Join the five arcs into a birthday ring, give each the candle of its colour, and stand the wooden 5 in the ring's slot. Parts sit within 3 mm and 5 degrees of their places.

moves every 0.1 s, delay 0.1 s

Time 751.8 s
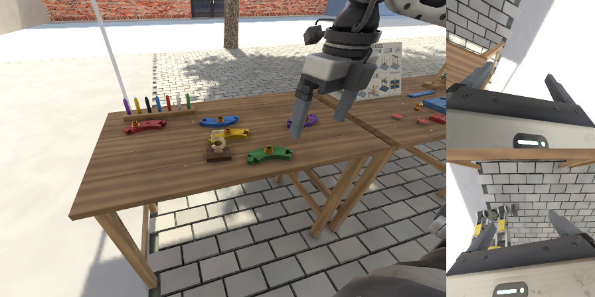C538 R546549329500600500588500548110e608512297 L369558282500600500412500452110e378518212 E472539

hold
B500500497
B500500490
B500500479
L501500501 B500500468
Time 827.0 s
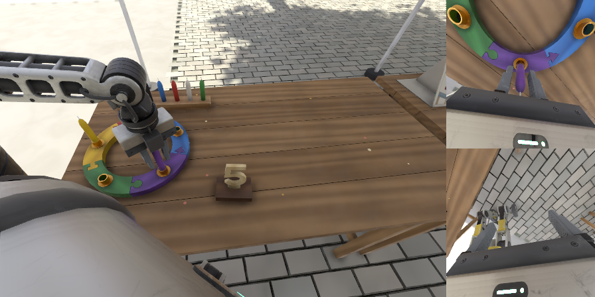C550 R610544242500600500585500448110e614508173 L460597321500600500577500563032e392529303 E531550

L500487500
L500478500
L500471500
L500469500
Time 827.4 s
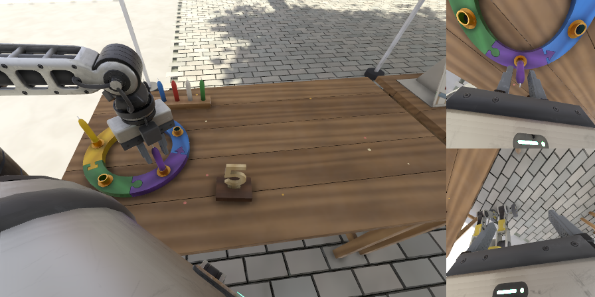C550 R610544242500600500585500448110e614508173 L460590321500600500577500563032e392528302 E531550

L500471501500500500505
L502476508500503500500
L505481518500508500500
L509487532500515500500
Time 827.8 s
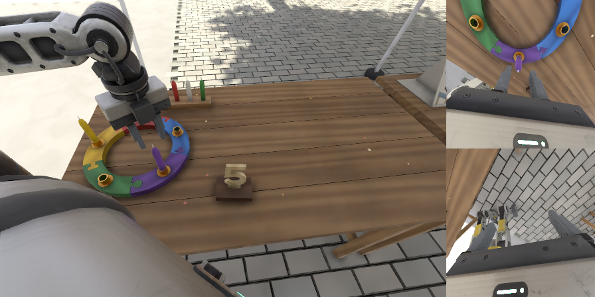C550 R610544242500600500585500448110e614508173 L461578325500600500581500559037e393527304 E531550

L512491544500520500500
L514495552500524500500
L515497557500526500500
Re500500500 L516499559501527500500e530497529
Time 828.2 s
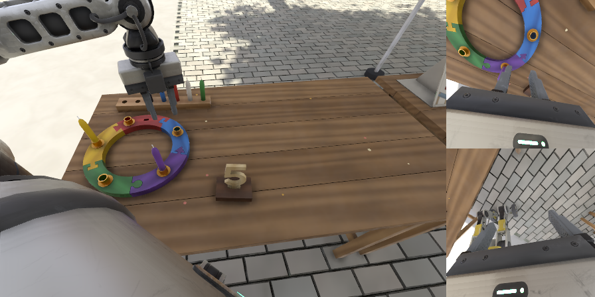C550 R610544242500600500585500448110e614508173 L466575343500600499594500534037e399527312 E531550

L516500559501527500500
L516499559501527500500
L516501559501528500500
L516502560501528500500
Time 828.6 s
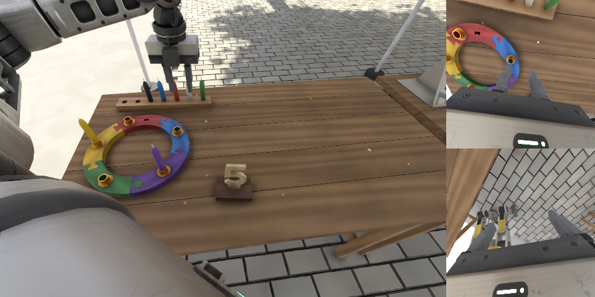C550 R610544242500600500585500448110e614508173 L474574371500600499599500489037e417527327 E531550

L516503559501527500500
L514505553501524500500
L512508546502521500500
L509512535502516500500
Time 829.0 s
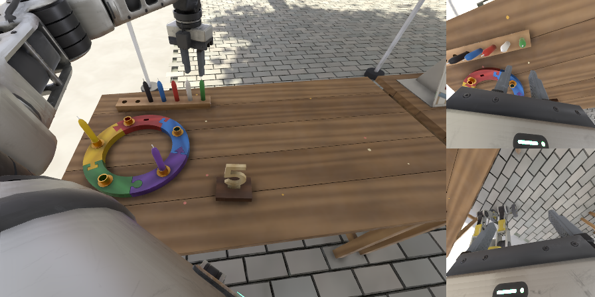C550 R610544242500600500585500448110e614508173 L480576393500600499589499455037e438527335 E531550

L506514524501511500500
L502514513
L500512505
L499507501
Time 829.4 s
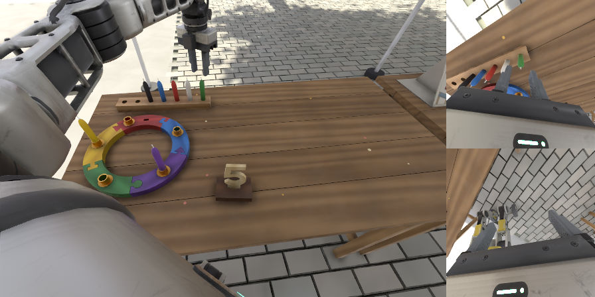C550 R610544242500600500585500448110e614508173 L482581399500600499584499446037e447528336 E531550

L500503500501500500500
L500500500
hold
hold
hold
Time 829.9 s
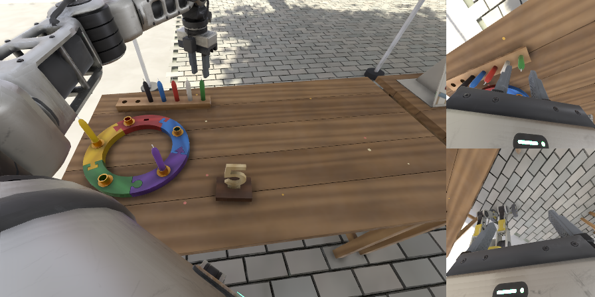C550 R610544242500600500585500448110e614508173 L482582400500600500584500446037e447529336 E531550

L501505499
L501511499
L501522500
L501529500
L500530500
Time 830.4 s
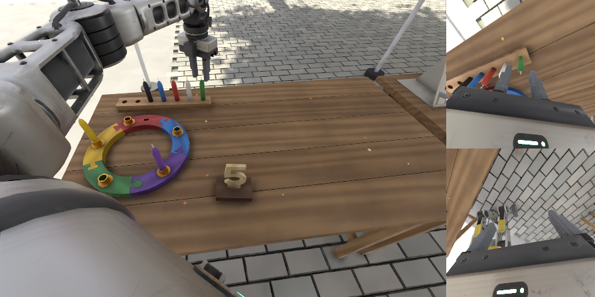C550 R610544242500600500585500448110e614508173 L482589399500600500584500446037e447533336 E531550

L500525500
L500518500
L500512500
L500505500
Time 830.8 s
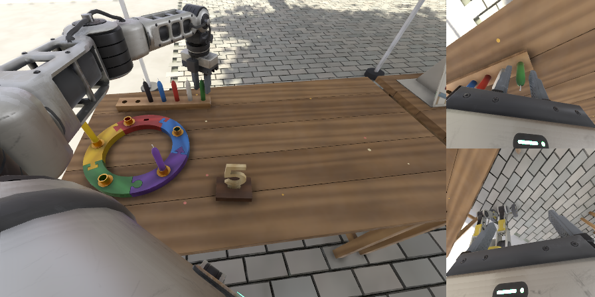C550 R610544242500600500585500448110e614508173 L482598399500600500584500446037e448536336 E531550

hold
hold
L500500500500500500463
hold
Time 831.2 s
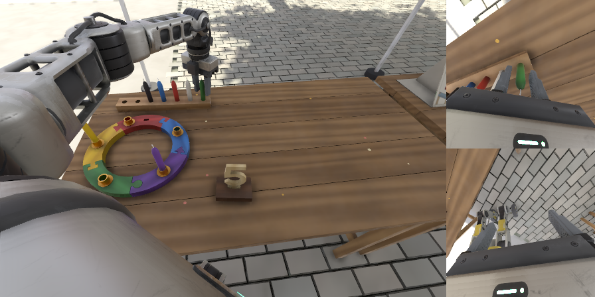C550 R610544242500600500585500448110e614508173 L482599399500600500584500446037e448537336 E531550

hold
hold
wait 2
L500494500
L500488500
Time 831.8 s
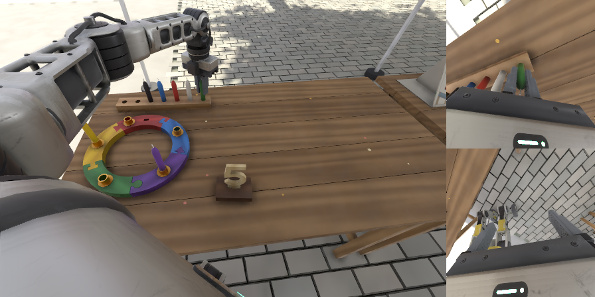C550 R610544242500600500585500448110e614508173 L482599399500600500584500446016e448536336 E531550

L500479500
L499473499
L496463495
L492457489
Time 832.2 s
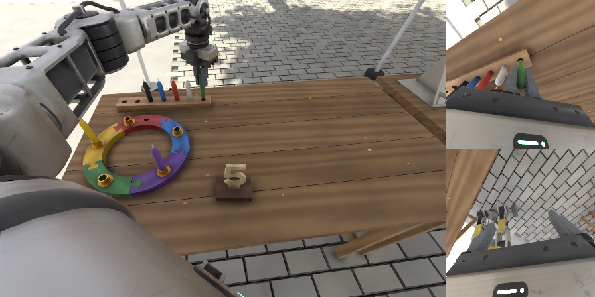C550 R610544242500600500585500448110e614508173 L481587398500600500584500446016e445531336 E531550

L484459477
L477466465
L470478456e445490481
L468488451
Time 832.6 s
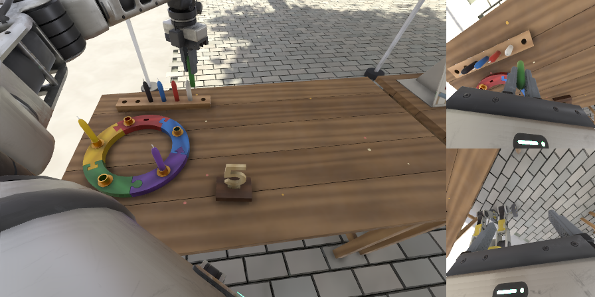C550 R610544242500600500585500448110e614508173 L474573388500600501584500446016e431527333 E531550

L467499449
L466504449
L466507449
L466507450
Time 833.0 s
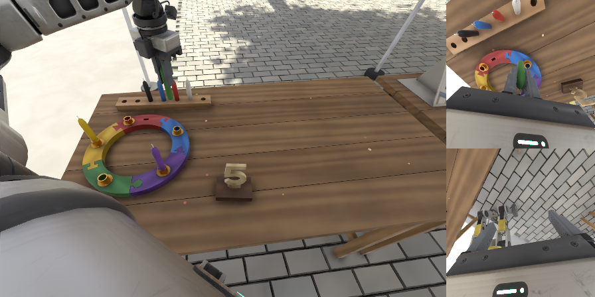C550 R610544242500600500585500448110e614508173 L458572364500600501584500446016e404526317 E531550

L466508450
L467508449
L467507449
L466507449
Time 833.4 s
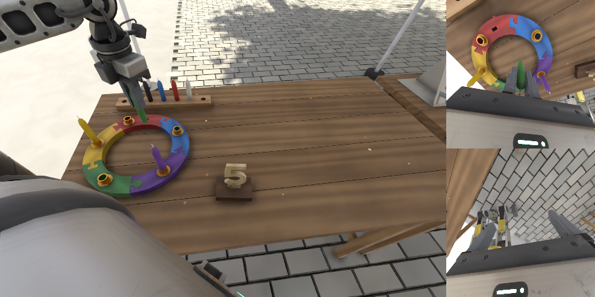C550 R610544242500600500585500448110e614508173 L446575345500600501584500446016e392527302 E531550

L466509450e476501440
L468510451e481502437
L471512456e488501438
L474513462e494500444
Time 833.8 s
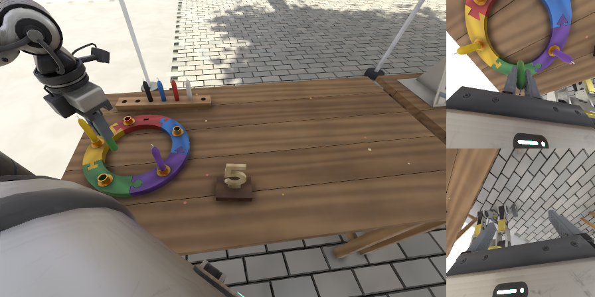C550 R610544242500600500585500448110e614508173 L432579324500600501584500446016e381528276 E531550

L481515472e498500459
L489516483e500499474
L495514492e500499489
L498511498e500499498
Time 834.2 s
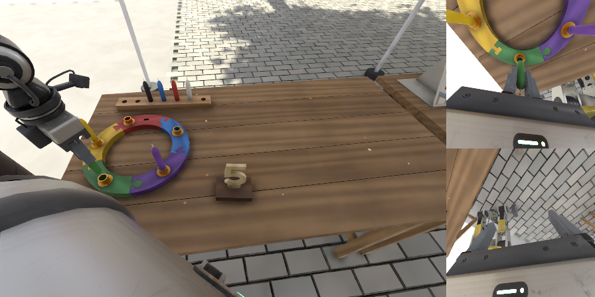C550 R610544242500600500585500448110e614508173 L425586313500600500584500446016e380528256 E531550

Le501501501
L500502500
hold
hold
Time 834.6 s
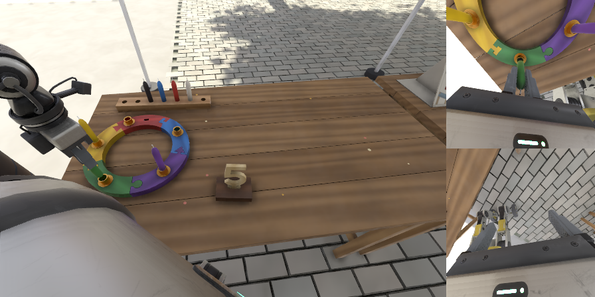C550 R610544242500600500585500448110e614508173 L425588313500600500584500446016e380528256 E531550

hold
L500504501
L500507502
L499508501
L500508500
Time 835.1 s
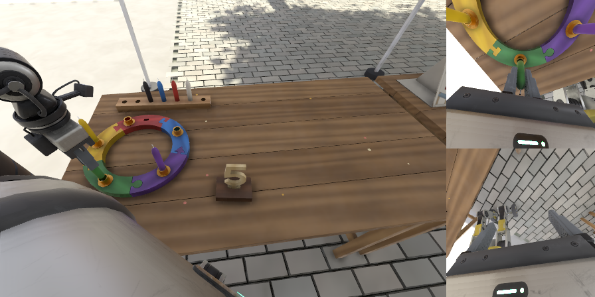C550 R610544242500600500585500448110e614508173 L425590314500600500584500446016e380528257 E531550

L500508500
L500508501
L500509500
L500510500
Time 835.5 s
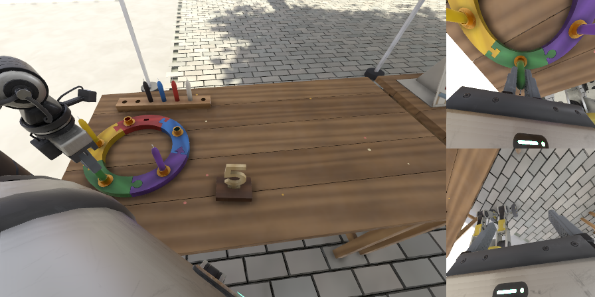C550 R610544242500600500585500448110e614508173 L424593314500600500584500446016e380528258 E531550

L500510500
L500510500
L500507500
hold
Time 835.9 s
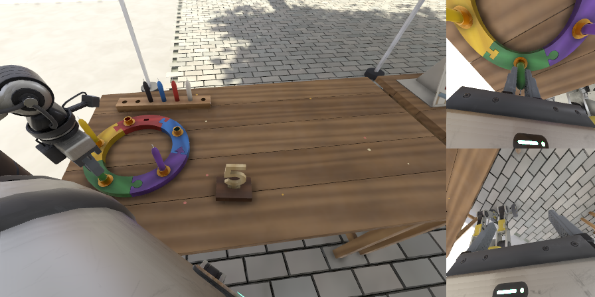C550 R610545243500600500585500448110e614508173 L424596314500600500584500446016e380527259 E531550

hold
L500504500500500500516
hold
hold
hold
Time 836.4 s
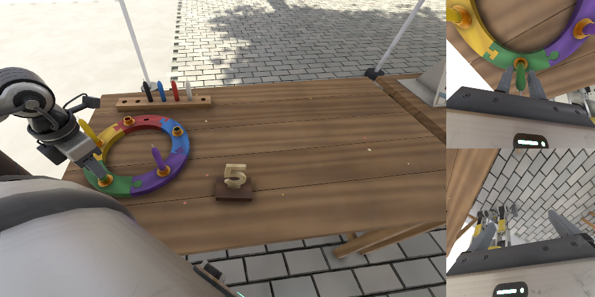C550 R610544242500600500585500448110e614508173 L424597314500600500584500446032e380527258 E531550

hold
hold
L500494500
L500486500e500503497
L500476500e500503496
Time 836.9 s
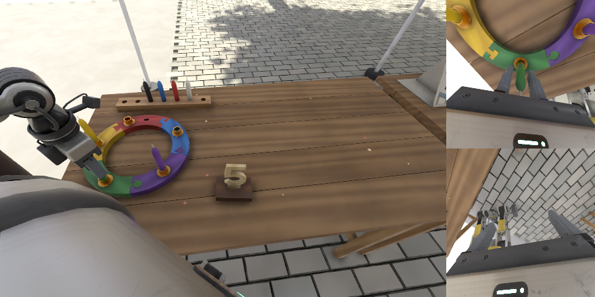C550 R610544242500600500585500448110e614508173 L425596314500600500584500446032e380527258 E531550

L500469500e500502496
L500468500e500502498
L501471502500500500505
L504477512499501500500
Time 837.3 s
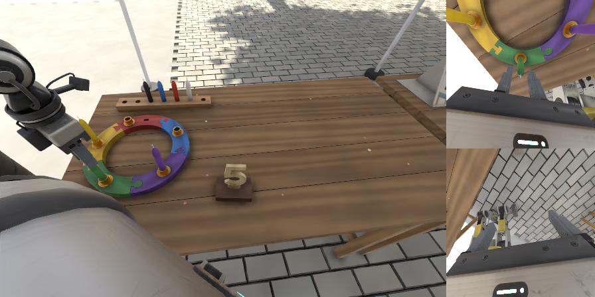C550 R610545242500600500585500448110e614508173 L425583314500600501584500446035e380528257 E531550

L509483525499503500500
L516489540500505500500
L520492551500507500500
L523495557500508500500
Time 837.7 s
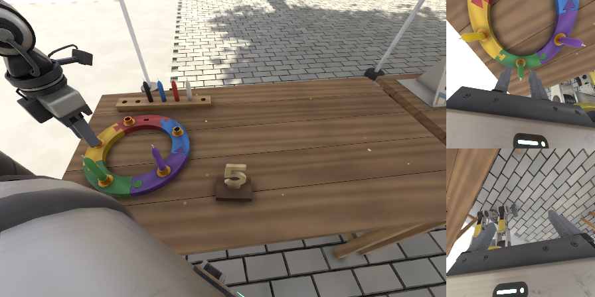C550 R610545242500600500585500448110e614508173 L428576324500600500582500443037e380527270 E531550

L524498559500508500500
L523500559501508500500
L523500559501508500500
L523500560501508500500
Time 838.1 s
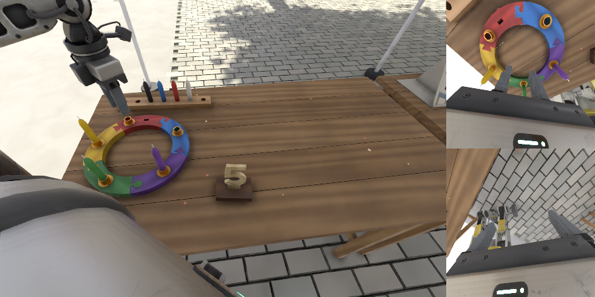C550 R610545242500600500585500448110e614508173 L440575351500600499574499432037e392527302 E531550

L523500560501508501500
Re500500501 L523501560501507501500e541499544
L523502560501507500500
L521503557502508500500
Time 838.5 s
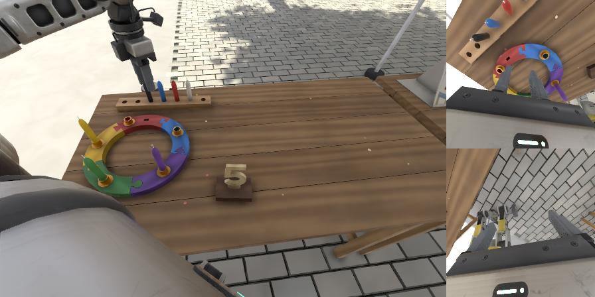C550 R610544242500600500585500448110e614508173 L449575373500600499567499426037e404528317 E531550

L519507551501507500500
L514511540501505500500
L509514527501504501500
L503514514
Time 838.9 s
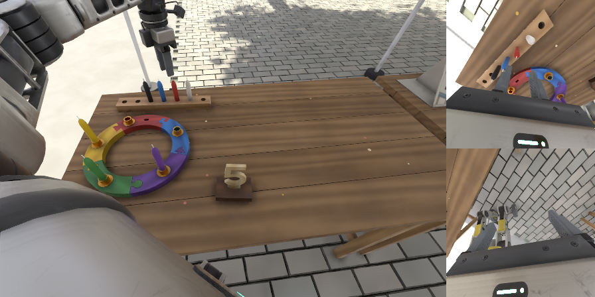C550 R610544242500600500585500448110e614508173 L458578396500600499559499419037e428528332 E531550

L500512506
L498508501
hold
hold
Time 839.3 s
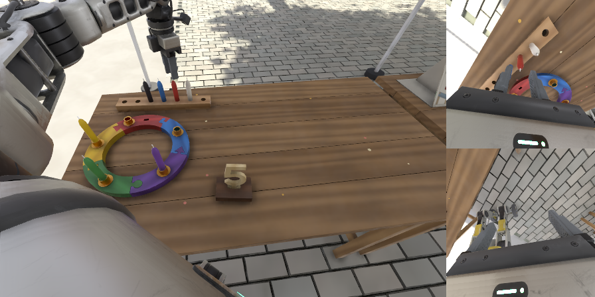C550 R610544242500600500585500448110e614508173 L458582398500600499558500418037e429529332 E531550

hold
L500505500
L500511500
L499521500
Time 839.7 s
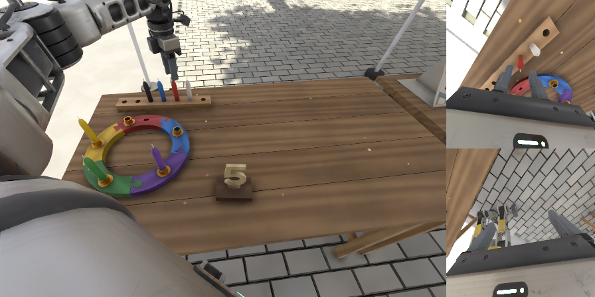C550 R610544242500600500585500448110e614508173 L458585398499600500558500418037e429530332 E531550

L499529501
L500530500500500499500
L500525500
L500517500
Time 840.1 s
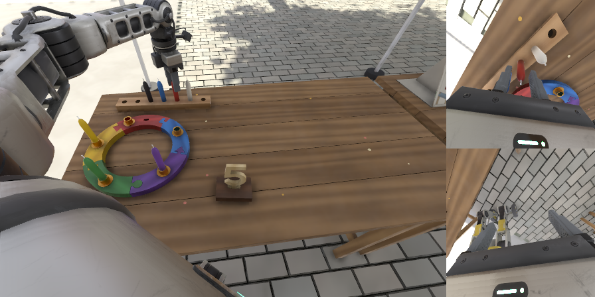C550 R610544242500600500585500448110e614508173 L458596398500600500558500418037e429535332 E531550

L500511500
L500506500
hold
hold
